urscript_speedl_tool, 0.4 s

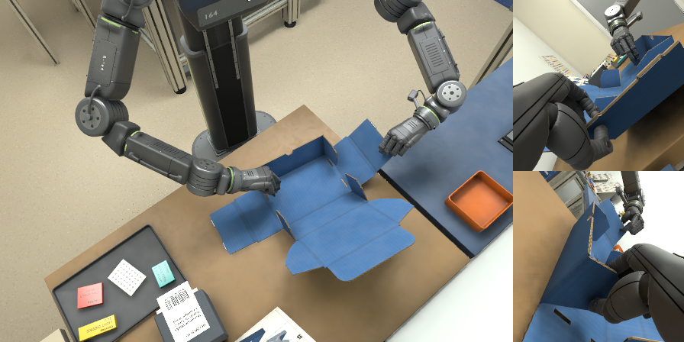R -17 895 428, 41 90 -12, 86 -34 38, 0, tips 8 34 103, 18 39 103, 5 46 106, -9 36 47, -18 35 42. L 275 856 500, -39 86 -34, 74 51 45, 0, tips 14 -30 90, 16 -42 91, 5 -39 55, -8 -35 48, -18 -35 43. Base. Camera 938, -5 88 47, 100 6 0

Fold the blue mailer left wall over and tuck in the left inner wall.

speedl(in_tool([0.003, 0.000, 0.004, 0.00, -0.04, 0.02]), a=5) # right
rq_move(254) # right
set_thumb([0.000, 0.000, 0.000]) # right
set_index([0.000, 0.000, 0.000]) # right
set_middle([0.000, 0.000, 0.000]) # right
set_ring([0.000, 0.000, 0.000]) # right
set_little([0.000, 0.000, 0.000]) # right
speedl(in_tool([-0.008, 0.000, 0.002, 0.00, 0.00, 0.06]), a=5) # left
rq_move(253) # left
set_thumb([0.000, 0.000, 0.000]) # left
set_index([0.000, 0.000, 0.000]) # left
set_middle([0.000, 0.000, 0.000]) # left
set_ring([-0.002, -0.002, -0.002]) # left
set_little([0.000, 0.000, 0.000]) # left
set_base([0.000, 0.000, 0.000])
